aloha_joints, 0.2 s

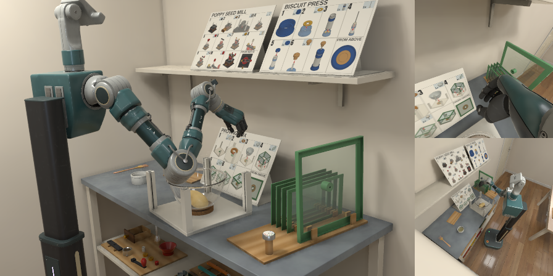R joints 5 41 20 126 20 -101 82, 474 -412 344, 47 19 -86, 29 -96 -6, 14, tips 15 32 124, 21 61 125, 4 62 125, -13 62 122, -28 64 109. Torso joints 907. Base. Camera -993 -1207 710, 82 52 -23, 52 -85 -5
[0.094, 0.711, 0.347, 2.207, 0.347, -1.764, 1.432, 0.14, 0.015, 0.032, 0.124, 0.021, 0.061, 0.125, 0.004, 0.062, 0.125, -0.013, 0.062, 0.122, -0.028, 0.064, 0.109, 0.907, 0.000, 0.000, 0.000]

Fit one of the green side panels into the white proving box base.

[0.096, 0.711, 0.343, 2.209, 0.345, -1.767, 1.435, 0.15, 0.015, 0.033, 0.124, 0.021, 0.061, 0.125, 0.004, 0.062, 0.125, -0.013, 0.062, 0.122, -0.028, 0.064, 0.109, 0.907, -0.005, -0.036, -0.115]
